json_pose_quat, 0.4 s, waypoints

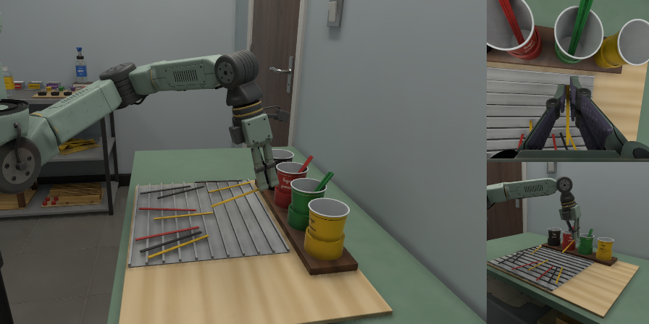R 752 -8 136, 28 -12 -95, 9 -98 15, 6. Base. Camera 539 -736 455, 20 92 -35, 98 -20 4
{"arm": {"position": [0.752, -0.008, 0.136], "rotation": [0.070, 0.986, 0.057, 0.137], "gripper": 0.006}, "base": [0.000, 0.000, 0.000]}

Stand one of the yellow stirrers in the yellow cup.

{"arm": {"position": [0.823, -0.060, 0.195], "rotation": [0.051, 0.961, 0.011, 0.272], "gripper": 0.008}}
